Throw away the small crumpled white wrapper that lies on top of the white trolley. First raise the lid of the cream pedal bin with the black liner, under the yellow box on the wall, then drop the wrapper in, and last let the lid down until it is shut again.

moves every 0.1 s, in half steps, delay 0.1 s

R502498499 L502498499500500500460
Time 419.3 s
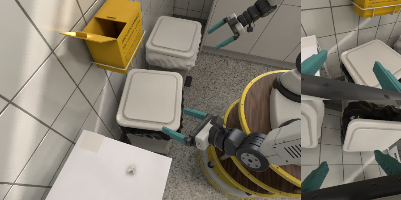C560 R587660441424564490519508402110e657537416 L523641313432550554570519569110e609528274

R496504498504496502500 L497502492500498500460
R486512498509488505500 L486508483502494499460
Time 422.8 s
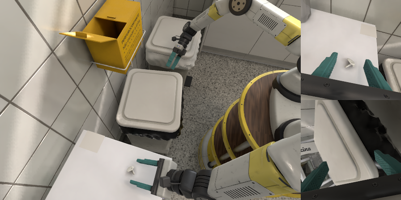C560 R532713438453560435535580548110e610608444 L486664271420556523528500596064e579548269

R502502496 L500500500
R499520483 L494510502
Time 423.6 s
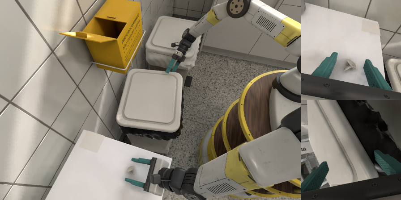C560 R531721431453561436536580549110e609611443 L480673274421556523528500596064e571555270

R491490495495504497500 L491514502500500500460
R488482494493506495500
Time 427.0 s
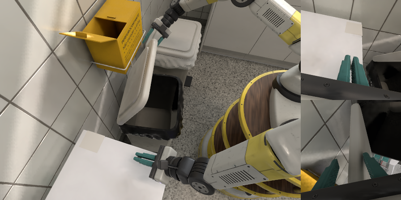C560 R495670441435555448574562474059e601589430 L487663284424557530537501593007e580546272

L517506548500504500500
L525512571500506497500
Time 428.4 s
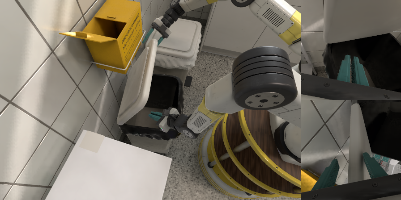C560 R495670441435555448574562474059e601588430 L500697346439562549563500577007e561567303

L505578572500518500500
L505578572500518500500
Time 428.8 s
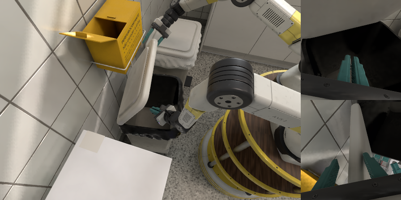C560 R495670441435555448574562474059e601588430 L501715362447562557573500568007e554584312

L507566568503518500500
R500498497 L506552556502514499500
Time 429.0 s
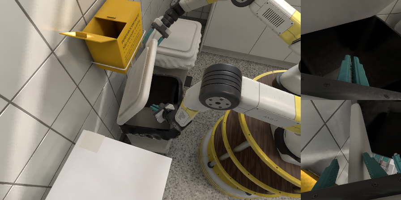C560 R495670441435555448574562474059e601588430 L502723371451562561578500562007e551593316

L505536542500510500500
L504518522
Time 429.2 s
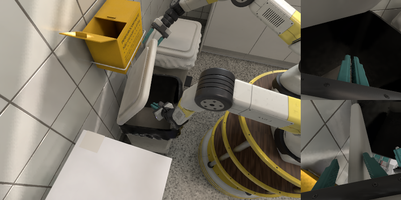C560 R495670441435555448574562474059e601588430 L502728377454562564581499558007e550600318

L504504505500502500500
hold
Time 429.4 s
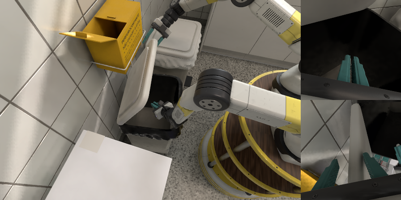C560 R495670441435555448574562474059e601588430 L503730379455562565582500557007e550603320

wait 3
L500498497
hold
hold
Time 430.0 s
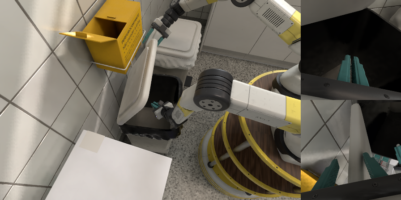C560 R495670441435555448574562474059e601588430 L503730378455562565582500557007e550603320

R502498499
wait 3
L500498497
hold
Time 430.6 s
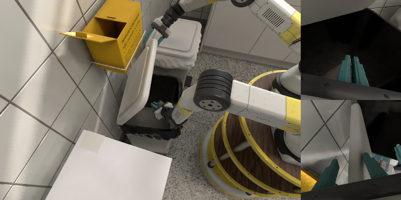C560 R495670441435555448574562474059e601589430 L503730378455562565582500557007e550603319

hold
hold
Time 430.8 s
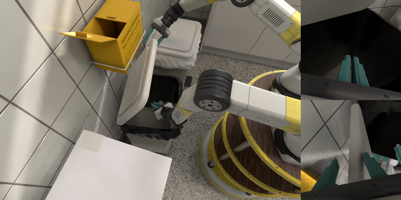C560 R495670441435555448574562474059e601589430 L503730378455562565582500557007e550603319

hold
L502498499501500502540
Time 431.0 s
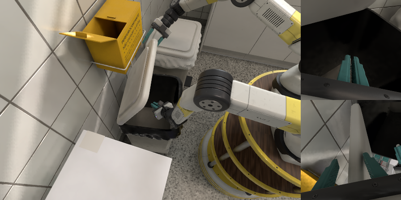C560 R495670441435555448574562474059e601589430 L503730378455562565582500557007e550603319

L502498499501500502540
L502498499500500500540
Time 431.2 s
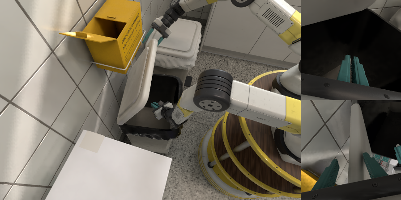C560 R495670441435555448574562474059e601589430 L503730378455561565582500557007e550603319

L502498499500500500540
L502498499500500500539
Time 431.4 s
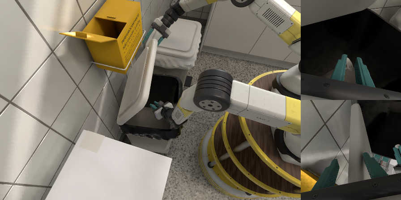C560 R495670441435555448574562474059e601589430 L503730378455561565582500557032e550603319

hold
hold
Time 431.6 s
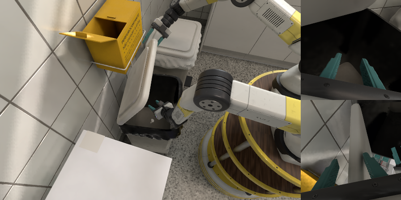C560 R495670441435555448574562474059e601589430 L503730378455562565582500557047e550603319

hold
hold
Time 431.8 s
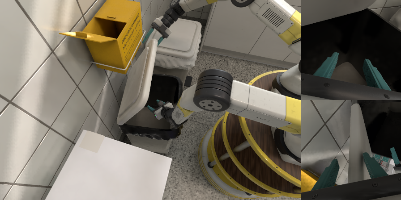C560 R495670441435555448574562474059e601589430 L503730378455562565582500557060e550603319

hold
hold
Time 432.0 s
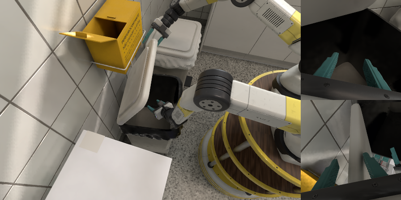C560 R495670441435555448574562474059e601589430 L503730378455562565582500557060e550603319

hold
hold
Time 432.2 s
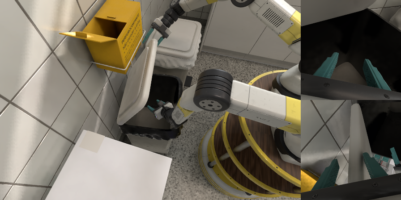C560 R495670441435555448574562474059e601589430 L503730378455562565582500557060e550603319

hold
L500480480500496500500
L498460458500490500500
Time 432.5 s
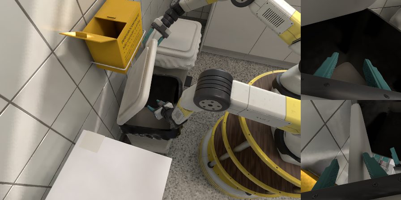C560 R495670441435555448574562474059e601589430 L503730378455562565582500557060e550603319

L498442438500484500500
L496430427500482500500
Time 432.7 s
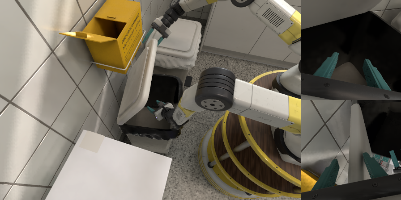C560 R495670441435555448574562474059e601589430 L502726374453562563580500560060e551598318

L496422424498482501500
L496420424498482501500
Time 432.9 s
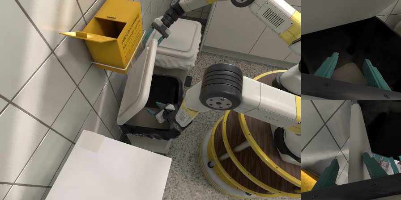C560 R495670441435555448574562474059e601589430 L502718366448562559575500566060e552590314

L498418426500482500500
L496418424500482500500
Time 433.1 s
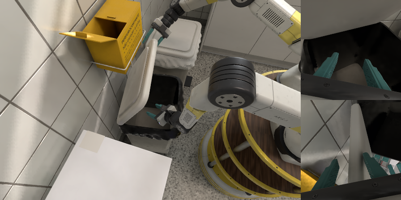C560 R495670441435555448574562474059e601589430 L501709357444562555571501571060e555581311

L495418422500482500500
L495420422500484500500
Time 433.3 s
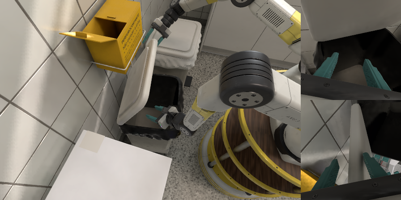C560 R495670441435555448574562474059e601589430 L501700349440562551566501576060e558572306

L494422421501484502500
R503498498 L492426418501484502500
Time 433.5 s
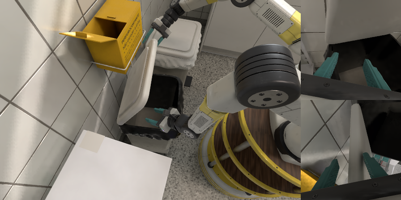C560 R495670441435555448574562474059e601589430 L500691340437562547560501580060e563563301

R509502495501498502500 L489430415501486502500
R518508494502496503500 L487434411501486502500
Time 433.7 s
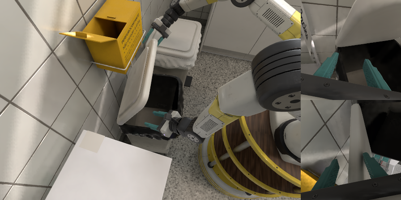C560 R495670441435555448574562474059e601589430 L499683331434561543555501583060e568556296

R530518489504492505500 L483440407502486503500e537464443
R540526489508490507508 L480448404502486503540e531474443
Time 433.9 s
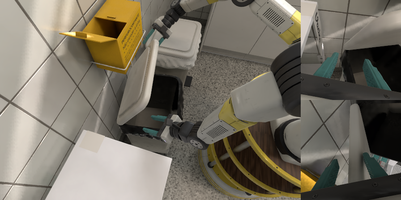C560 R497671441435555447574563476059e602588431 L497675321431560540551501586060e572551290

R543530487511486507500 L476458402501488502540
R543534487511484507521 L476464404501490502540
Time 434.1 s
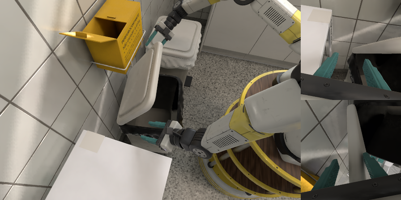C560 R501674440436555446573566481059e603587432 L495670311428559537546500589060e576547283

R545542485511484507500 L479474418501492504540
R543544487512482509512 L485484438500494503520
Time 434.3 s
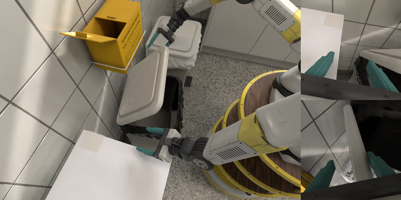C560 R506678438438556445572568488080e605587433 L492666300427559534542500591090e579546278

R539546485512482509500 L491492466500496500500
R539550485512482509512
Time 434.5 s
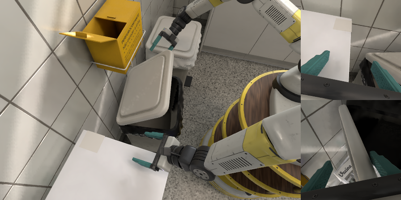C560 R510683437440556443570571496092e606588435 L490664293425558532540501592100e580545275

R535554483512480509500
R532554483511480511505
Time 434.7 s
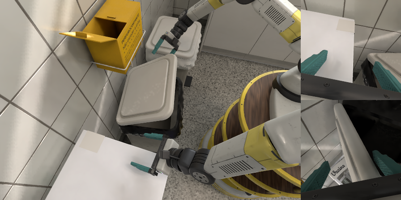C560 R514689435442557442568573505105e607590436 L489664292425558532540500592110e580545274

R529558482513480513500
R530562479514478512500e491542505
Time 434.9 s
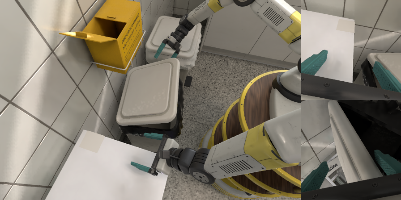C560 R518696433444557440564576513110e607594438 L489664292425558532539500592110e580545275

R529564482514478512500e490544503
R530562487514478515500
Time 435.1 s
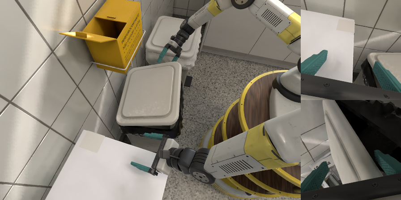C560 R521703431446558439558578523110e607598439 L489664292425558532539500592110e580545275

R529554495513478513500
R526542500511482511500
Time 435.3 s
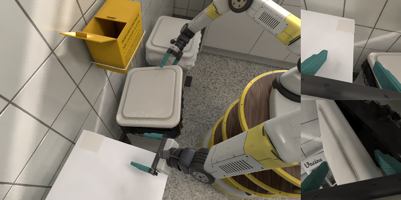C560 R524710430448558437551580532110e607603440 L489664292425558532539500592110e580545275

R521532501510486510500 L502498499
R518524504509488508500
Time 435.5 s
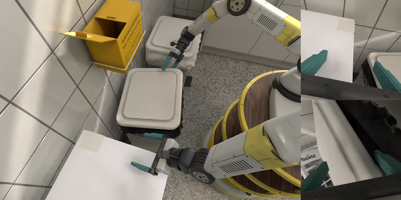C560 R526716430450559436545580539110e607607441 L489664292425558532539500592110e580545275

R514516505508490507500
R511510504505492503500
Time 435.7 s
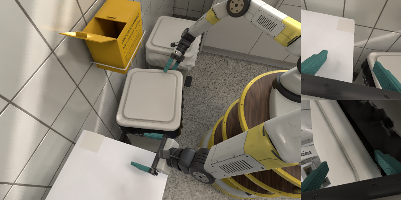C560 R528719430451559436540581544110e608610442 L489664292425558532539500592110e580545275

R511504504504494502500
R511502504
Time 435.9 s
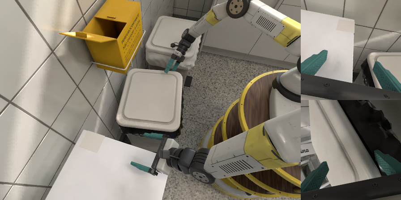C560 R529720431452560436537580547110e608611443 L489664292425558532539500592110e580545275

R509500508
R510496515
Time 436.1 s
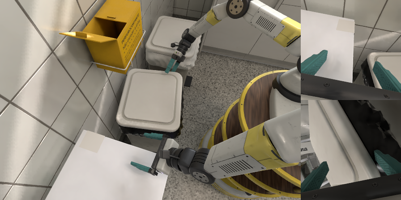C560 R530721431452560436535580548110e608611443 L489664292425558532539500592110e580545275

R511486527
R515474532
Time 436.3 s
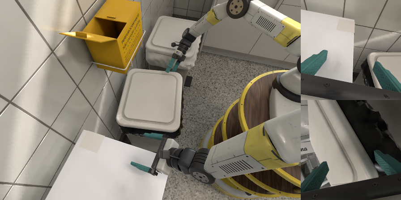C560 R531720433453560435536580548110e609611443 L489664292425558532539500592110e580545275

R522456534
R526438536
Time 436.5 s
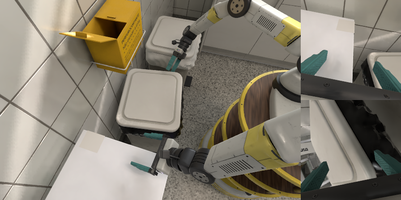C560 R533718436453560436536580548110e610610444 L489664292425558532539500592110e580545275

R528424536
R528420536
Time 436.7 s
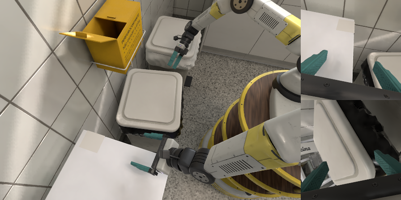C560 R535711441453560436536580548110e613605445 L489664292425558532539500592110e580545275

R523430530
R517446522
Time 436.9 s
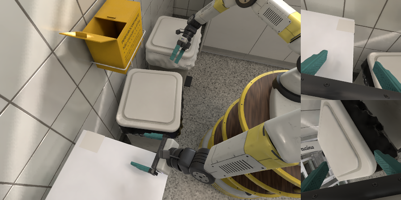C560 R538702445452560436536580548110e616598446 L489664292425558532539500592110e580545275

R510468510
R504488502
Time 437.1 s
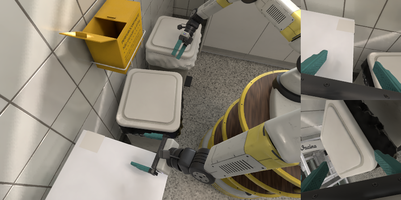C560 R540696448453560436536580548110e618594446 L489664292425558532539500592110e580545275

hold
hold
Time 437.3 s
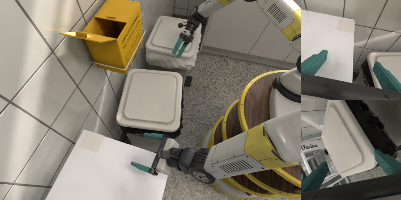C560 R541695448453560436536580548110e618593446 L489664292425558532539500592110e580545275

hold
hold
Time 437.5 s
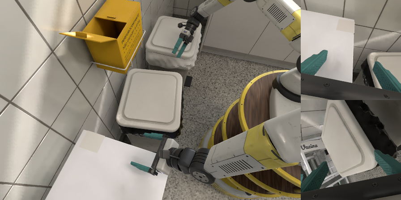C560 R541695448453560436536580548110e618594446 L489664292425558532539500592110e580545275

hold
hold
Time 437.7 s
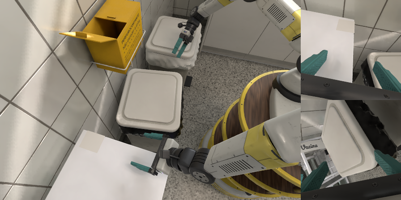C560 R541695448453560436536580548110e618594446 L489664292425558532539500592110e580545275

hold
hold
